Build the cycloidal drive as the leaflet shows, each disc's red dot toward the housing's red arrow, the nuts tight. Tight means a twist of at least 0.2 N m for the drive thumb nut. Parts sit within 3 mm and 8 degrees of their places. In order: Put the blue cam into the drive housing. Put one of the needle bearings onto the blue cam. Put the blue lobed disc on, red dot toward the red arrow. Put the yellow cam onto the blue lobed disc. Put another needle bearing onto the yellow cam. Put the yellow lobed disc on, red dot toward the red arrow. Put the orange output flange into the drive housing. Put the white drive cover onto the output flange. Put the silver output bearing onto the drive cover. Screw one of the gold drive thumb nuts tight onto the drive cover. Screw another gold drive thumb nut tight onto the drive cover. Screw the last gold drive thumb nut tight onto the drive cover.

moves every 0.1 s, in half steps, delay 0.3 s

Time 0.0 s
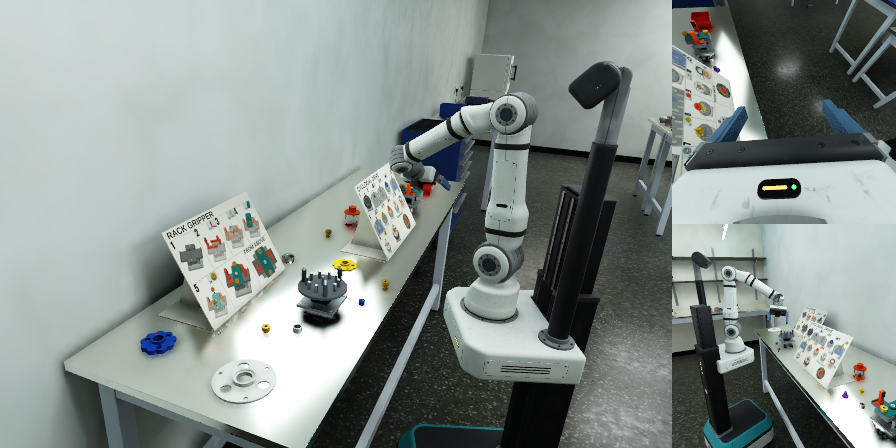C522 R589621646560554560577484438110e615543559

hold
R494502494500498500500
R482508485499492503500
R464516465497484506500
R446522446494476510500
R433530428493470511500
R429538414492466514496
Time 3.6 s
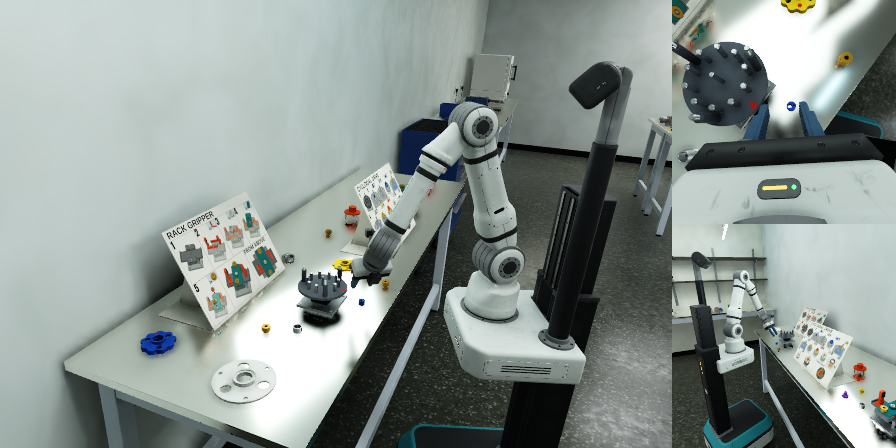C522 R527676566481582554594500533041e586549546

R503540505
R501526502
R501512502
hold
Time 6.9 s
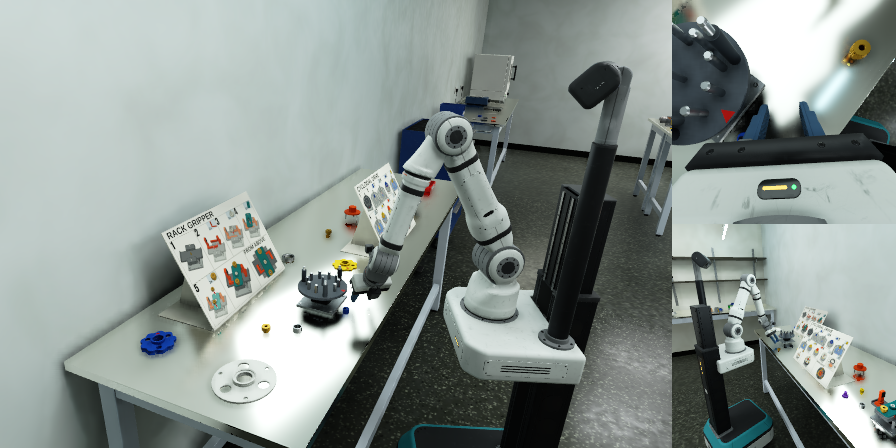C522 R528689571481582554594500533043e573555546

R500482500
hold
hold
hold
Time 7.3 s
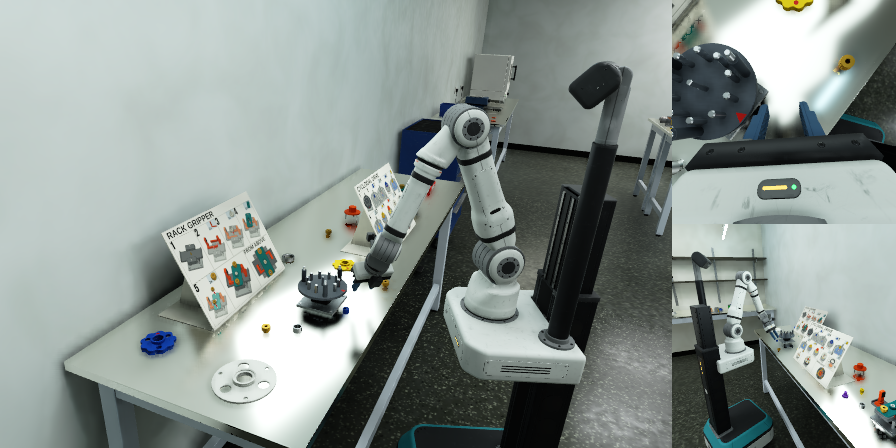C522 R528680572481582554594500533043e582550548

B496500500
B486500500
B474500500
B465500500
B462500500
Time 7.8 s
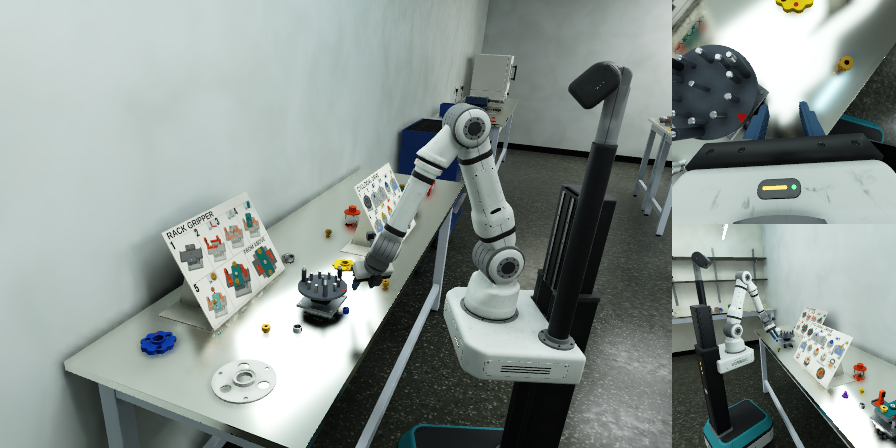C522 R528680572481582554594500533043e584550548

B466500500
B475500499
B487500499
hold
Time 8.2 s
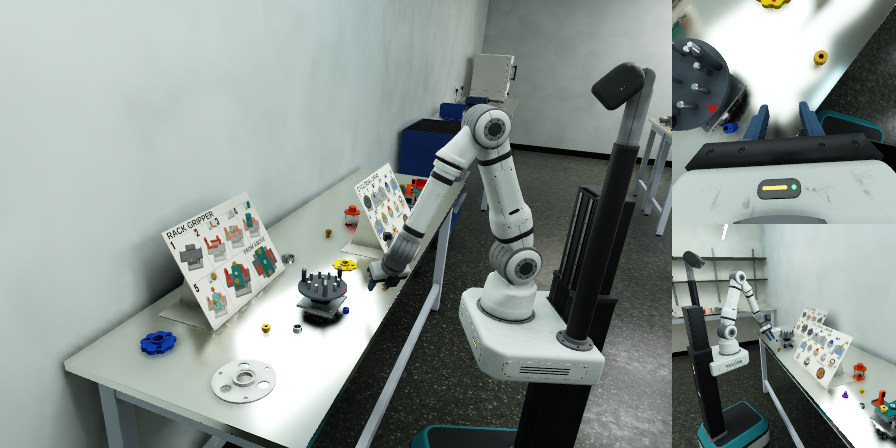C522 R542680571481582554594500533043e597550548

hold
hold
hold
hold
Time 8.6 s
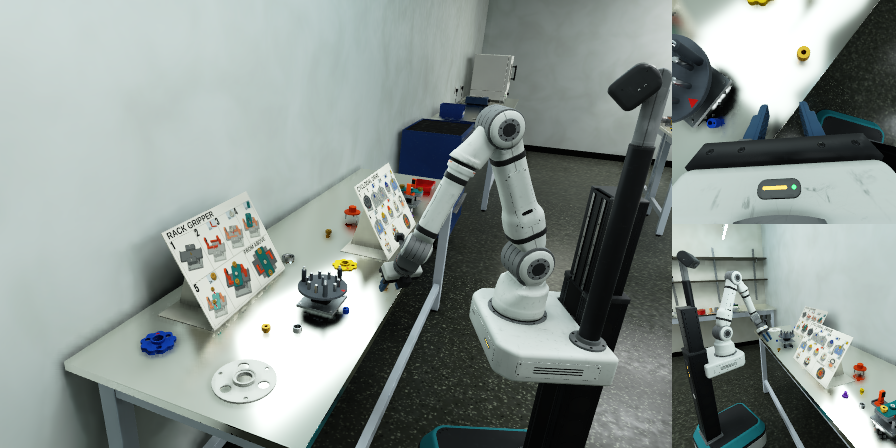C522 R549680571481582554594500533043e604550548

R488500495500494500500 B500500500
R475500489501486502500
R454500480502472503500
R436498473502462503500
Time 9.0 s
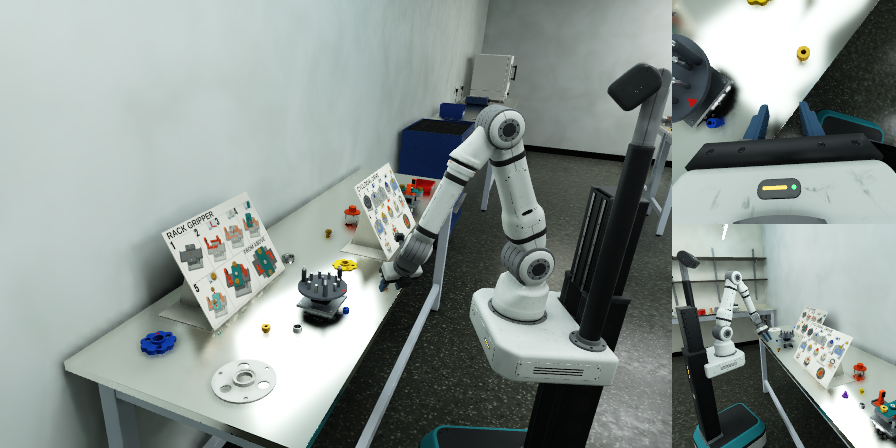C522 R549680571481582554594500533043e604550548

R424498461502452503500
R421500451505448504500
R428500447505448504500
R439500450504452502500
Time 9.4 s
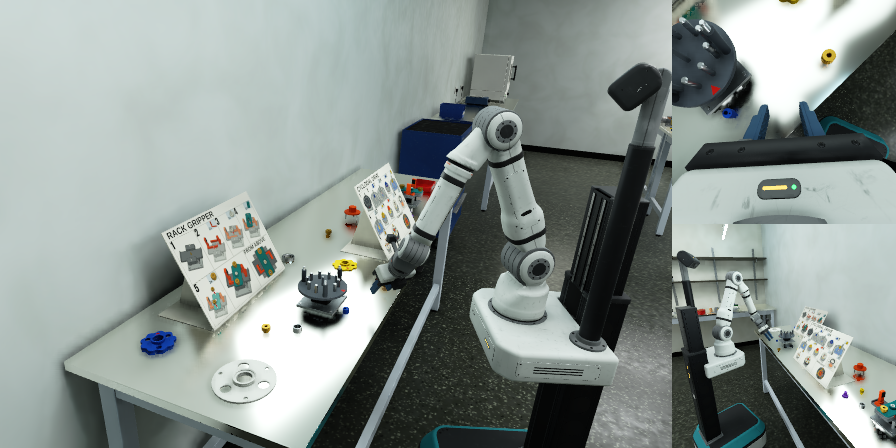C522 R540680568470581550587501550043e602551547

R456500461503464501500
R473500474503478501500
R488500486500488500500
hold
